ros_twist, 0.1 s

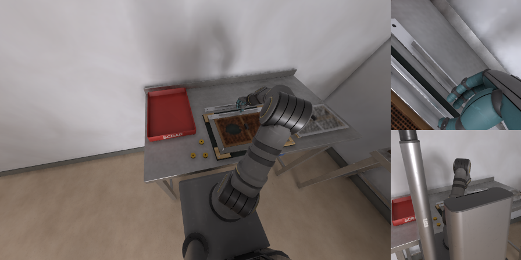R 519 -240 50, 0 0 -100, 100 0 0, 23, tips 13 21 104, 20 57 105, 6 57 105. Base. Head -12 54. Camera 11 144 629, 57 -12 -81, -20 -98 0

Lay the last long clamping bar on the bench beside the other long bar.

twist: {linear: {x: 0.001, y: 0.000, z: -0.032}, angular: {x: 0.00, y: 0.00, z: 0.00}}
gripper: {position: 0.014}
thumb: {thumb_x: 0.000, thumb_y: 0.000, thumb_z: 0.000}
index: {index_x: 0.000, index_y: -0.015, index_z: 0.000}
middle: {middle_x: 0.000, middle_y: 0.000, middle_z: 0.000}
cmd_vel: {linear: {x: 0.000, y: 0.000}, angular: {z: 0.00}}
head: {pan: 0.00, tilt: 0.00}
